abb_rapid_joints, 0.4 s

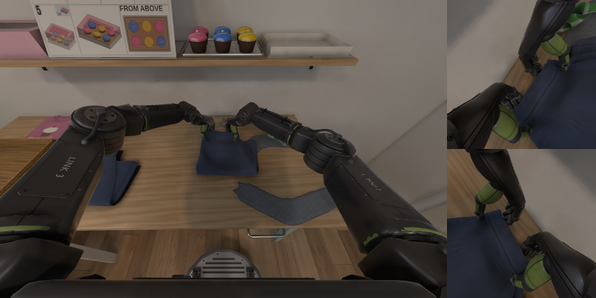R joints 73 12 -83 51 64 -47 18, 670 -41 892, 0 -1 -100, 90 43 -1, 48, tips 15 15 124, 21 78 125, 4 79 125, -13 79 121, -27 82 110. L joints 89 14 -120 51 102 -30 9, 675 82 892, 0 1 -100, -87 49 1, 48, tips 15 -16 124, 21 -79 125, 4 -78 125, -13 -79 122, -28 -81 109. Torso joints 462. Base. Head 0 49. Camera 104 0 1428, 66 0 -75, 0 -100 0
T_ROB_R: MoveAbsJ [73.5,12.1,-83.0,51.3,63.9,-47.1,18.4], vmax, fine, tool0;
T_ROB_R: g_MoveTo 48.3;
T_ROB_R: Set_thumb [15.1,15.3,124.5];
T_ROB_R: Set_index [21.1,78.2,125.2];
T_ROB_R: Set_middle [3.8,79.0,125.4];
T_ROB_R: Set_ring [-13.0,79.1,121.2];
T_ROB_R: Set_little [-27.3,81.6,109.6];
T_ROB_L: MoveAbsJ [88.6,13.9,-119.7,51.2,102.5,-29.5,8.9], vmax, fine, tool0;
T_ROB_L: g_MoveTo 48.0;
T_ROB_L: Set_thumb [15.0,-15.7,124.1];
T_ROB_L: Set_index [21.2,-78.8,125.1];
T_ROB_L: Set_middle [4.0,-78.5,125.3];
T_ROB_L: Set_ring [-12.9,-78.7,121.8];
T_ROB_L: Set_little [-27.6,-81.3,109.3];
Set_torso [462.5];
Set_base [0.0,0.0,0.0];
Set_head [0.1,48.7];

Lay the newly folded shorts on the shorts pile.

T_ROB_R: MoveAbsJ [71.6,13.3,-81.3,50.0,59.9,-36.8,18.2], vmax, fine, tool0;
T_ROB_R: g_MoveTo 52.3;
T_ROB_R: Set_thumb [15.1,12.8,124.4];
T_ROB_R: Set_index [21.1,79.9,125.1];
T_ROB_R: Set_middle [3.8,80.9,125.3];
T_ROB_R: Set_ring [-12.9,81.0,121.2];
T_ROB_R: Set_little [-27.2,83.1,109.5];
T_ROB_L: MoveAbsJ [85.2,14.7,-115.5,47.4,101.7,-21.2,4.3], vmax, fine, tool0;
T_ROB_L: g_MoveTo 51.6;
T_ROB_L: Set_thumb [15.1,-13.6,124.0];
T_ROB_L: Set_index [21.2,-80.7,125.0];
T_ROB_L: Set_middle [4.0,-80.1,125.2];
T_ROB_L: Set_ring [-12.9,-80.6,121.8];
T_ROB_L: Set_little [-27.6,-82.9,109.1];
Set_base [-0.2,0.1,0.0];
